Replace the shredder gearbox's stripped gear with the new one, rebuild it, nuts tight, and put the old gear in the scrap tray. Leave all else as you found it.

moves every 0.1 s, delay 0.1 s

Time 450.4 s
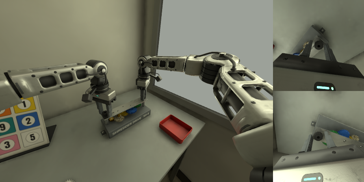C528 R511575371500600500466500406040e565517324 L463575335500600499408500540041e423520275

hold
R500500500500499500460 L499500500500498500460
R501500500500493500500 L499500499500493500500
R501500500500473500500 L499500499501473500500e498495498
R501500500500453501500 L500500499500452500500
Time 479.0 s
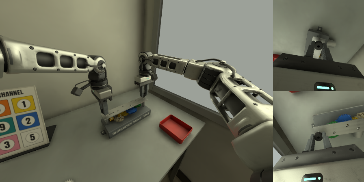C528 R512569371500600500422500438026e568523324 L462568334500600500437500577026e432499269

R533512504500522500500 L489509472500512500500
R541523504500527500500e530508491 L485521462500515500500
R543530505499529500500e529510490 L483529459500517500500
R542532505500529500500e526511490 L483533460499517500500
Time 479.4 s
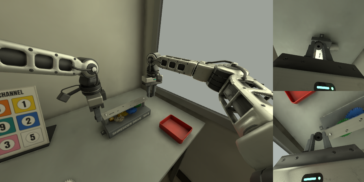C528 R525573372500600500407500464026e576526322 L458573323500600500450500586026e423495264

R540534505500528499500 L484535461499516500500
R537535505500525499500 L486536463499515500500
R524537503500516500500 L490537475499510500500
R511536501500507500500 L495537488499505500500e500511508
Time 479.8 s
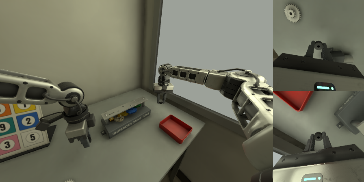C528 R544590375500600500400500508026e587532317 L450590305500600500474500597026e411497258

R503527501500502500500 L499529496
R500516500 L500517499
R500507499 L500507500
R500502500 L500502500
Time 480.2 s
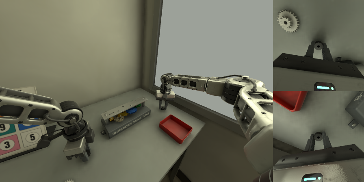C528 R545600375500600500401500511026e587535317 L449600303500600499477501597026e413499261

L500501500
hold
hold
R499500500500501500537 L500500500500500500515
